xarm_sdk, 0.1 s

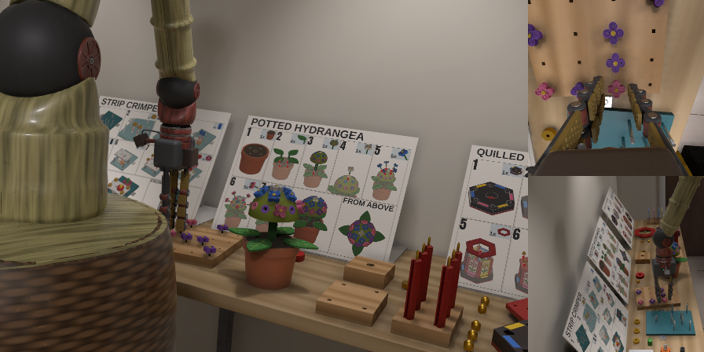R 438 316 55, -1 0 -100, -87 -50 1, 33. Base. Camera -255 -707 412, 67 72 -19, 74 -67 8
arm.set_servo_cartesian([438.1, 315.8, 54.7, 179.6, 0.0, -60.1])
arm.set_gripper_position(214)
base.move(0.0, 0.0, 0.0)

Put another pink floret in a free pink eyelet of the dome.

arm.set_servo_cartesian([437.5, 315.3, 49.8, 179.7, 0.0, -60.1])
arm.set_gripper_position(217)
base.move(0.0, 0.1, 0.0)
